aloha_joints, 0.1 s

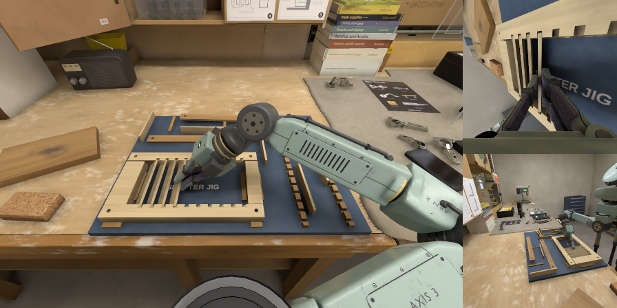R joints 76 94 -73 134 129 -61 -125, 549 123 46, -1 71 -70, 0 -70 -71, 5. Torso joints 600. Base. Head 0 44. Camera 238 0 434, 72 0 -69, 0 -100 0
[1.331, 1.635, -1.275, 2.346, 2.254, -1.061, -2.178, 0.04, 0.600, 0.000, 0.000, 0.000, 0.001, 0.767]

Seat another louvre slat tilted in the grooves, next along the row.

[1.324, 1.636, -1.283, 2.351, 2.242, -1.051, -2.169, 0.00, 0.600, 0.000, 0.000, 0.000, 0.002, 0.767]
